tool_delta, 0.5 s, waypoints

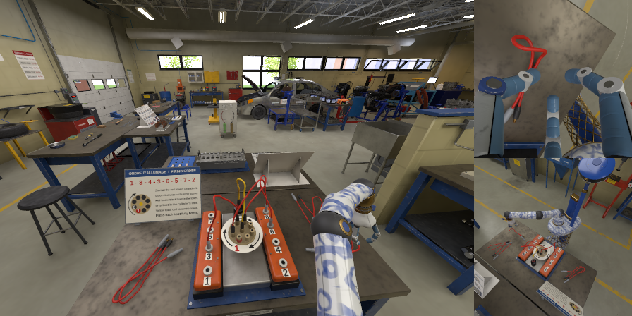R 547 634 459, 19 97 -18, -1 -18 -98, 38, tips 0 -27 147, 23 13 147, -24 14 147. Base. Camera 752, 0 46 89, 100 0 0

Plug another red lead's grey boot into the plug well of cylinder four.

R500500500500500500501t500500500i500500500m500499500 B487606499
